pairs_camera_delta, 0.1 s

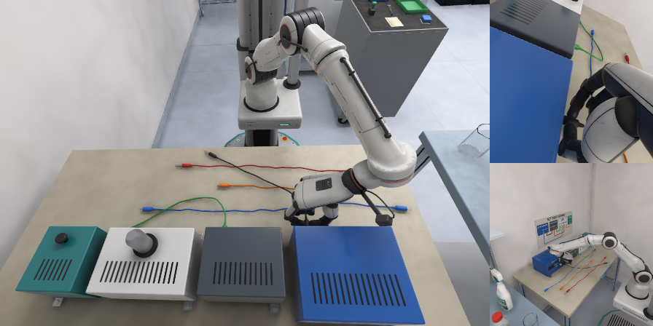R 180 182 681, 0 72 69, -98 -14 15, 0, tips 25 52 154, 29 80 156, 9 64 89, -15 61 79, -31 59 72. Base. Camera 1564, -6 -58 -81

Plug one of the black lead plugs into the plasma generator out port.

position x=+0 y=+4 z=-3 rotation rx=-2.2 ry=-1.5 rz=-1.2 thumb thumb_x=+5 thumb_y=+18 thumb_z=-9 index index_x=+1 index_y=-16 index_z=-9 middle middle_x=+0 middle_y=+0 middle_z=+0 ring ring_x=+0 ring_y=+1 ring_z=+0 little little_x=+1 little_y=+0 little_z=+0 | base forward=+0 left=+0 turn_left=+0.0
